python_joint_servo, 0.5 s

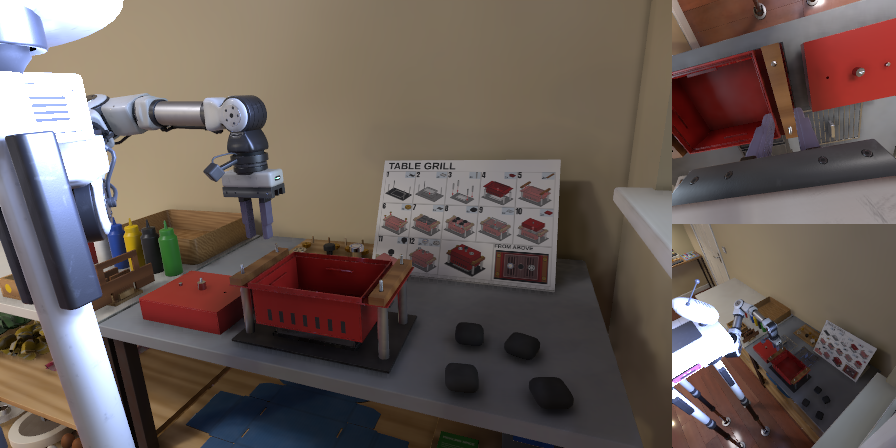R joints -49 108 75 138 67 86 -91, 519 -127 191, 1 -1 -100, -1 100 -1, 29. Torso joints 623. Base. Camera -128 -604 423, 87 42 -28, 41 -91 -6
arm.servo_j([-0.856, 1.880, 1.304, 2.408, 1.176, 1.507, -1.593])
arm.gripper.move(0.029)
torso.move(0.623)
base.move(0.000, 0.000, 0.000)

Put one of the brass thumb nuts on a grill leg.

arm.servo_j([-0.860, 1.878, 1.303, 2.410, 1.177, 1.506, -1.591])
base.move(-0.002, -0.039, -0.005)
